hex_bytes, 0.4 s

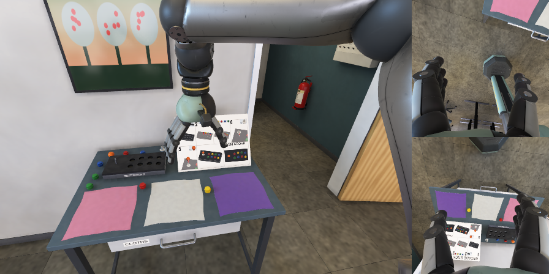R -21 277 421, 0 100 0, -94 0 -34, 126, tips 0 -75 145, 23 74 147, 0 74 147, -23 74 147. L -522 293 252, 0 100 0, 94 0 35, 126, tips 0 76 145, 23 -74 147, 0 -74 147, -23 -74 147. Base. Head -20 30. Camera 1517, 0 50 86, 100 0 0

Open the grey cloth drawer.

8027FC7FF8008008000008008008008008008008008008008008008007FE8047FE800800800000800800800800800800800800800800800800ABB83569F800800
